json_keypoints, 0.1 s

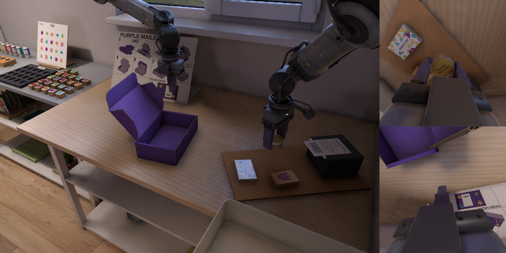R -75 -192 124, 0 0 -100, 52 -86 0, 0. L -179 261 83, 0 0 -100, -100 -8 0, 57. Base. Camera 434 711 619, -45 -70 -55, -83 56 -3
{"right": {"points": [-75.2, -192.2, 243.6, -80.4, -183.9, 123.5, -70.1, -201.1, 123.6]}, "left": {"points": [-178.4, 260.7, 202.7, -217.2, 257.8, 82.8, -140.5, 264.3, 82.6]}, "base": [0.0, 0.0, 0.000]}

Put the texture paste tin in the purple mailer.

{"right": {"points": [-75.1, -191.7, 243.6, -80.4, -183.4, 123.5, -70.1, -200.6, 123.6]}, "left": {"points": [-178.2, 260.2, 203.5, -215.5, 257.6, 83.7, -141.8, 263.5, 83.4]}}
